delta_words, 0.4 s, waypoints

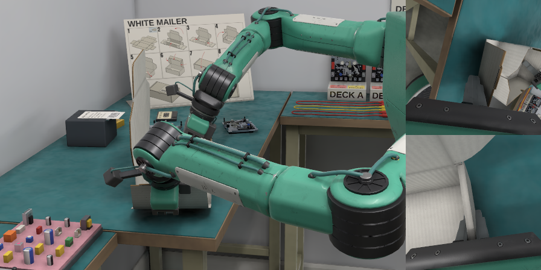R -68 501 1563, -46 89 2, 3 0 100, 9. L -74 484 1209, 1 75 66, 2 -66 75, 0. Base. Camera 524, -1 27 96, 100 2 0

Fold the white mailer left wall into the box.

R left 2 down 9 near 1 tipleft 1 close 5 L right 1 up 41 away 32 tipaway 3 open 26 B500500500
